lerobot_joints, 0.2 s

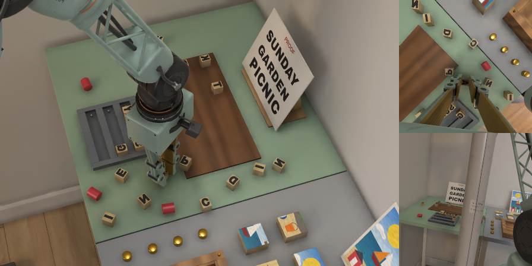R joints -25 31 123 1 26 77, 596 262 38, 0 1 -100, -80 -60 0, 23. Torso joints 16. Camera 397 -495 1274, 20 55 -81, 94 -33 1
{"j1.pos": -24.7, "j2.pos": 31.0, "j3.pos": 122.6, "j4.pos": 0.7, "j5.pos": 26.1, "j6.pos": 76.9, "grip.pos": 13, "t1.pos": 16.0}

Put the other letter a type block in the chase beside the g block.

{"j1.pos": -24.7, "j2.pos": 29.8, "j3.pos": 122.4, "j4.pos": 0.7, "j5.pos": 27.5, "j6.pos": 76.9, "grip.pos": 7, "t1.pos": 16.0}
